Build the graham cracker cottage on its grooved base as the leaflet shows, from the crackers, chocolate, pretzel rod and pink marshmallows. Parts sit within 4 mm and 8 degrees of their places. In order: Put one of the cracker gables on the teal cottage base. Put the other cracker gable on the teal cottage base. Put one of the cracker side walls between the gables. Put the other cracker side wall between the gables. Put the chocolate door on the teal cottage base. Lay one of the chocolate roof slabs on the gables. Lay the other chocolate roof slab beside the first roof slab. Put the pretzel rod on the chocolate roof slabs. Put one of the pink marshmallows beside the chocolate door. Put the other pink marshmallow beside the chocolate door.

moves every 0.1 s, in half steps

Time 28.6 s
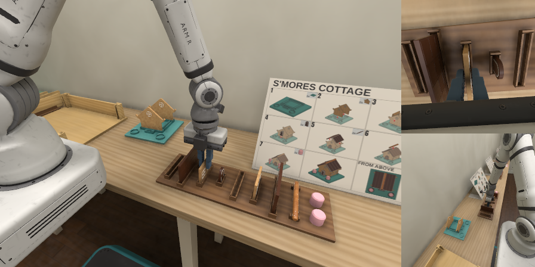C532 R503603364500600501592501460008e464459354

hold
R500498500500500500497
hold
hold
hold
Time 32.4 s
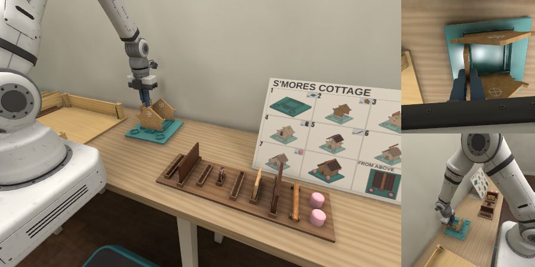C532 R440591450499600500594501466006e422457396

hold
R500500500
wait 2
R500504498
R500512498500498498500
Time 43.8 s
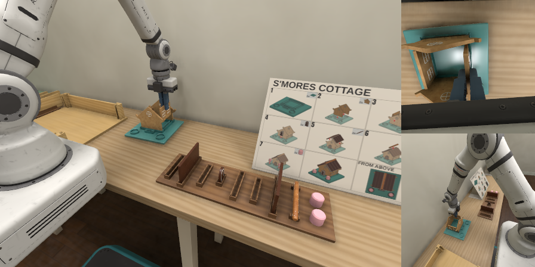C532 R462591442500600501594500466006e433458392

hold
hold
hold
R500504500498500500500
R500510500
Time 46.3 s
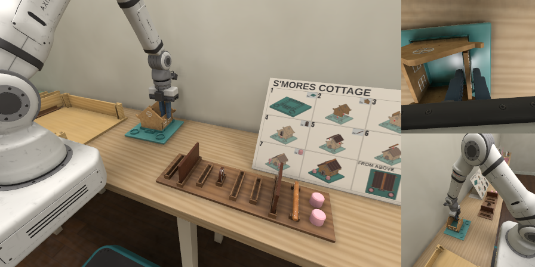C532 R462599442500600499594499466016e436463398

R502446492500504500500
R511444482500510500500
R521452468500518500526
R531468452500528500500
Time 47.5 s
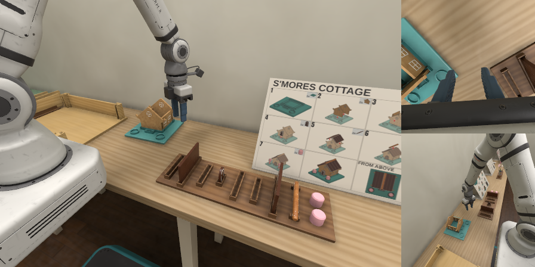C532 R481587411499600500558500418042e442452375

R547502429500540498500
R546500431500540500500
R545500429500540500500
R545500429498540500500
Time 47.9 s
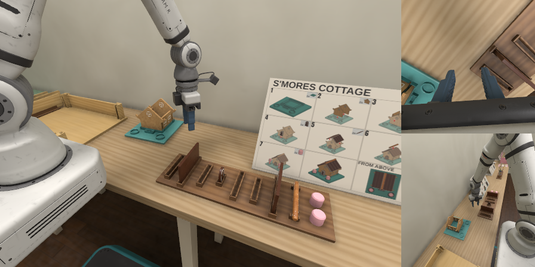C532 R491588397500600500532500405042e447452368

R545502429498540500500
R547502429498540500500
R545502429500540500500
R545500429500540498500
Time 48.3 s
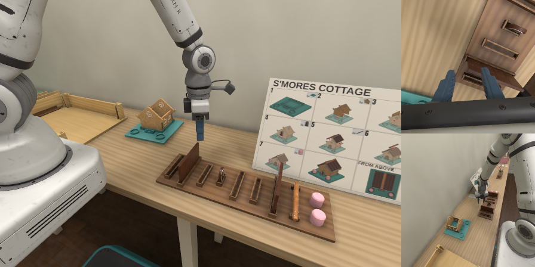C532 R500588382500600500504500400042e452452360

R545500429500540498500
R547500429498540500500
R544502431498540500500
R541508438500534500500
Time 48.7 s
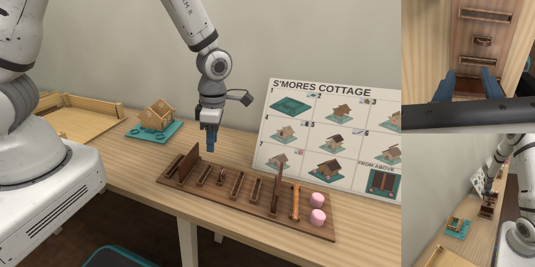C532 R509588368500600500476500403042e457453353

R534514447500528500500
R524520463500520500500
R514522479498514500500
R504516491
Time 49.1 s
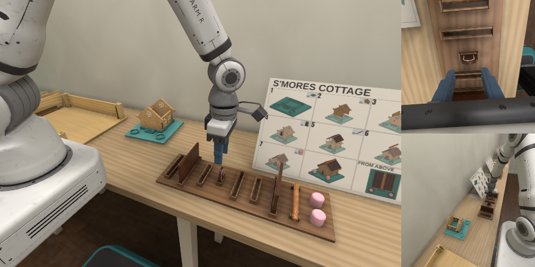C532 R514592360500600500461500408042e462456349

R501510496
R500504500
hold
hold
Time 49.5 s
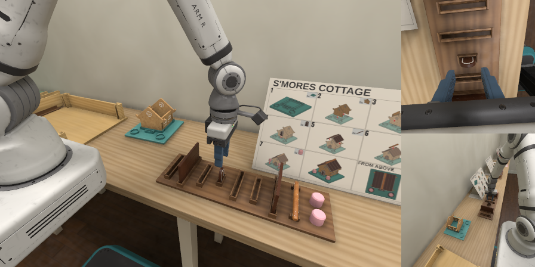C532 R514593359500600500460500408042e463457350

hold
R500508500
R500518500
R500534500502500500500
R500544500
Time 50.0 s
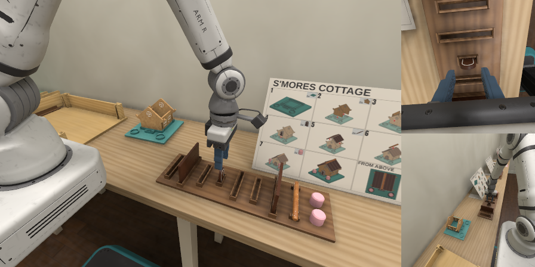C532 R514597360500600500460500408042e465459350

R500546500
R500540500
R500526500
R500514500
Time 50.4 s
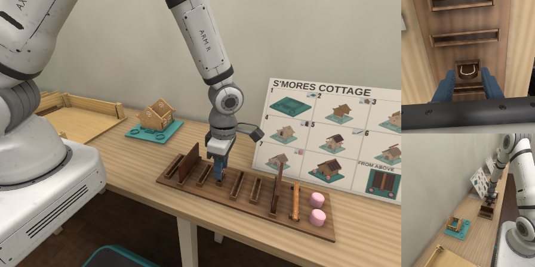C532 R514605359500600500460500408042e471464351

hold
hold
R500500500500500500497
R500500500500500500496
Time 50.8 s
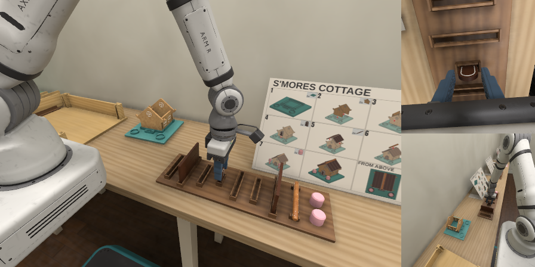C532 R514605360500600500460500408040e471464351

hold
R500500500500500500497
hold
R500500500500500500497
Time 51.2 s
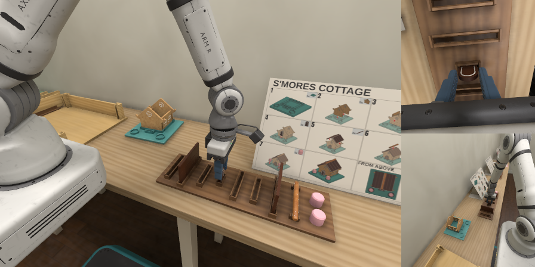C532 R514605360500600500460500408035e471464351

hold
R500500500500500500497
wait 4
R500494500
R500484500
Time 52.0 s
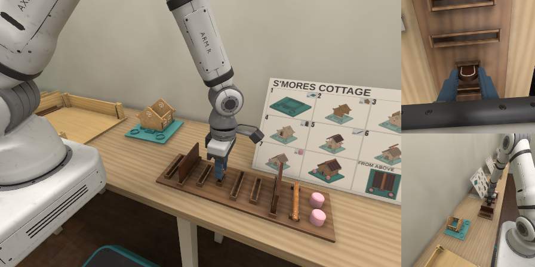C532 R514605360500600500460500408031e471464351

R498466501
R495450503500498500500
R487436511500492500500
R477432519500484500500
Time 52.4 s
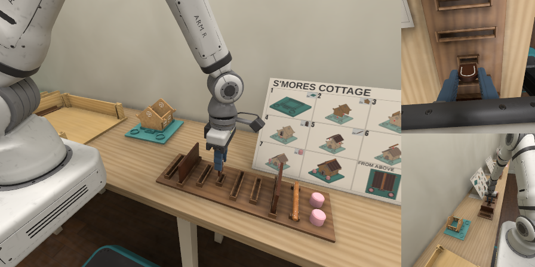C532 R513596360500600500462500407031e464458350

R465436532500476500500
R454446542500470500500
R444458550500464500500
R439466553500460500500
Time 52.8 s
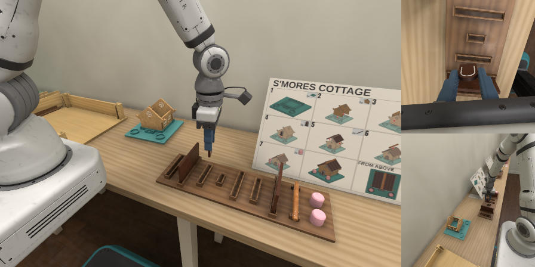C532 R505585368500600500482500402031e452450353

R439474555500460502500
R441484555501460502500
R441498555502462500500
R441508553500462500500
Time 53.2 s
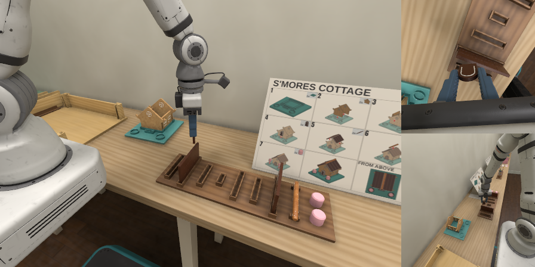C532 R492581380500600500510500400031e443447357

R439516553500460500500
R439518555500460500500
R441518555502460500500
R441518555501462502500
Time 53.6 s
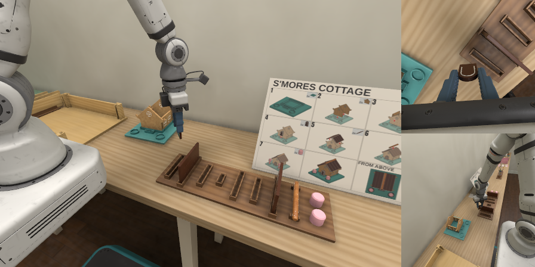C532 R480585391500600500537500407031e439446363

R441520553501462502500
R439518553500460500500
R439516555500460500500
R439516555502460500500
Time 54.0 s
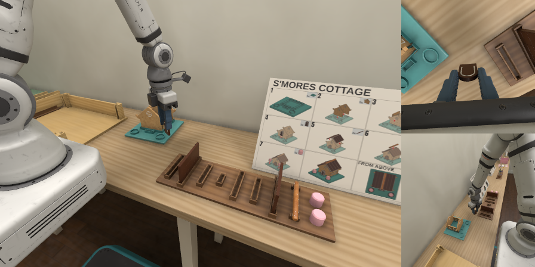C532 R468588402500600500561500421031e436448370

R441514555502460500500
R441510553502460500500
R439504555500462500500
R441502555500462500500
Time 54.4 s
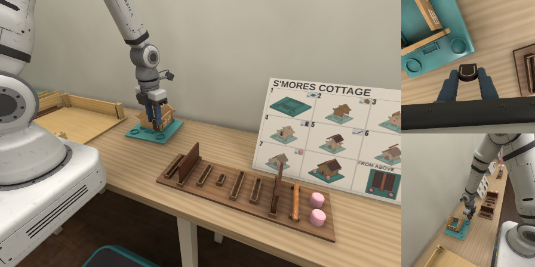C532 R456591413500600500581500441031e431449378

R444502556500464500500
R451506556502466500500
R464512551502472500500
R478516546502480500500
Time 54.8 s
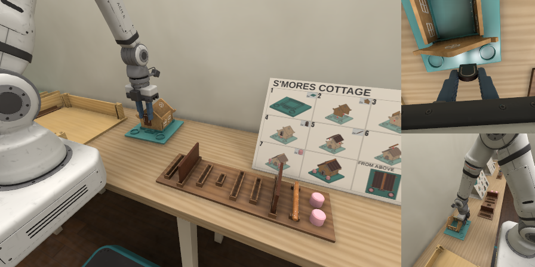C532 R446592424500600500592500461031e426451384

R491518537500488502500
R498518524
R501512513
R501506504
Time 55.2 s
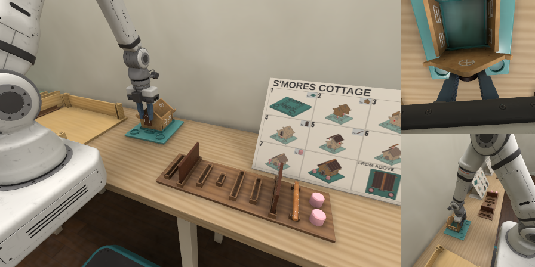C532 R445596429500600500594500466031e427454390

hold
hold
hold
R502506500
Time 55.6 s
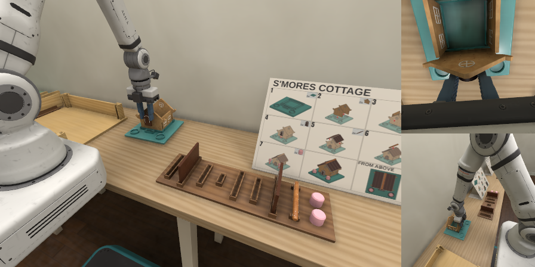C532 R445596429500600500594500466031e427454390

R502514500
R500524500
R500530500498500500500
R500530500
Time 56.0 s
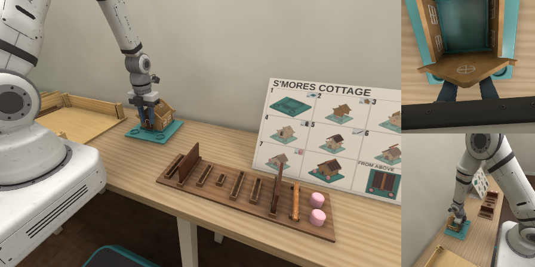C532 R445601430500600499594500466031e428457393

R500526500
R500516500
R500510500
hold
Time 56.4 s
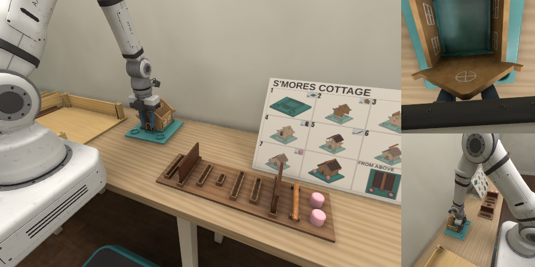C532 R445604430500600499594500466031e429460396

hold
hold
R500500500500500500509
hold
hold
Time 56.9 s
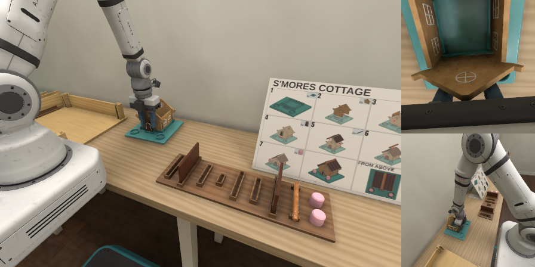C532 R445604430500600499594500466040e430460397

hold
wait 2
R497490495
R497480489
R495464478
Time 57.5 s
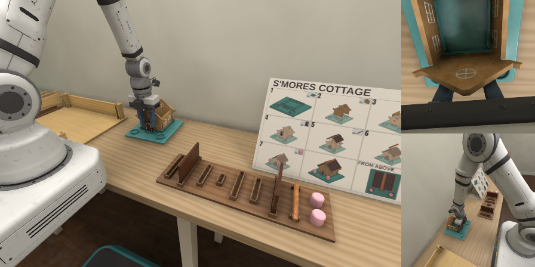C532 R445603429500600499594500466040e429458395

R495452470
R505444458
R521448443500502500477
R542460432
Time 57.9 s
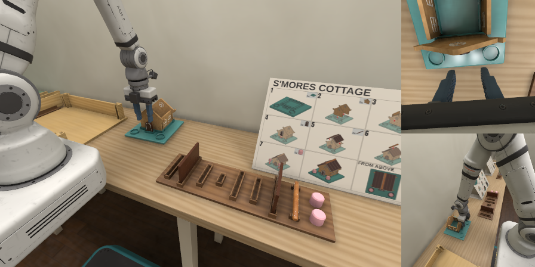C532 R446592421500600500594500466040e426450383

R559472424500502500500
R570480419500502500500
R575486416500502498500
R577488416500504498500
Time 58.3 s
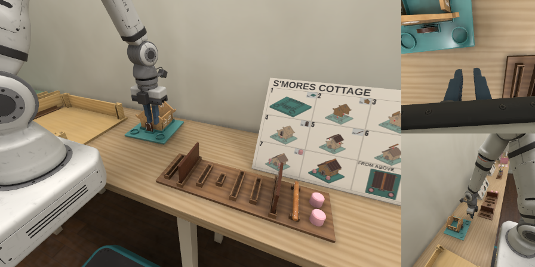C532 R459588405500600501593500464017e431446371

R577488416
R579486415
R579486415499502498500
R579488417499504498500
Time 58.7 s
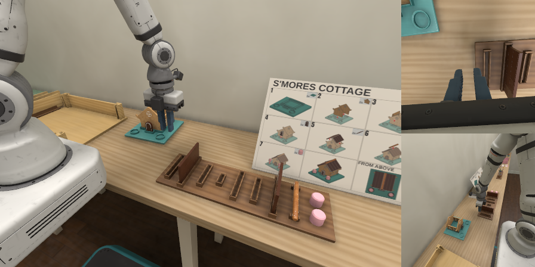C532 R474585388500600501593500463017e436445361

R577490418
R568498427498502500500
R557506440498502500500
R539516460
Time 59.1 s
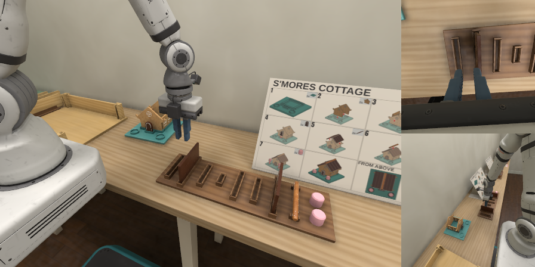C532 R488584373500600501592500461017e442446354

R525518475
R511514488
R505508497
hold
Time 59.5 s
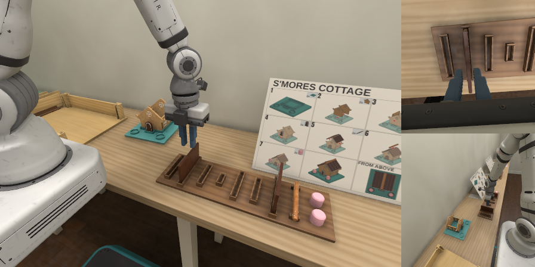C532 R491587370500600501592500461017e446448353

hold
hold
R498508500
R498518500500502500500
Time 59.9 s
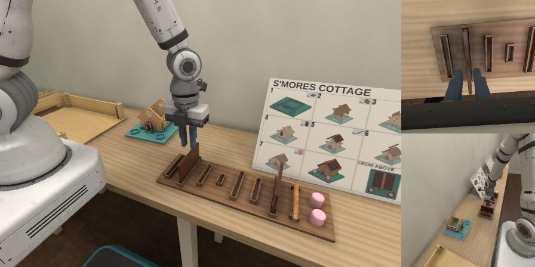C532 R491588370501600500592500461017e447448354

R498530500
R500538500
R500540500
R500534500
